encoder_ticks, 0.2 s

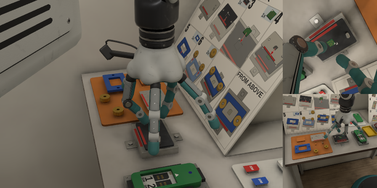R joints 8 52 117 -1 11 48, 475 -61 64, 0 0 -100, 57 -82 0, 85, tips 0 -21 146, 112 -36 130, 11 15 147, -65 90 134, -111 -36 130. Torso joints 851. Camera -45 -233 427, 81 31 -50, 36 -93 -1
2143,2638,3380,2042,2174,2589,85,0,-21,146,112,-36,130,11,15,147,-65,90,134,-111,-36,130,851

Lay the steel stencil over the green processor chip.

2143,2638,3379,2042,2174,2590,88,0,-33,146,112,-36,130,15,20,147,-57,79,142,-111,-36,130,851
